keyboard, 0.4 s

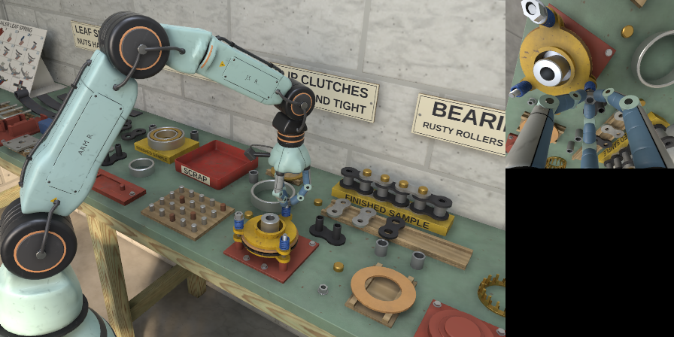R 85 591 902, 0 100 0, 57 0 82, 11, tips 0 -14 146, 12 8 146, -12 6 146. Base. Camera 707, 0 49 87, 100 0 0

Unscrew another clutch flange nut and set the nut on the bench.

> a1 q49 x11 index 0 -1 0
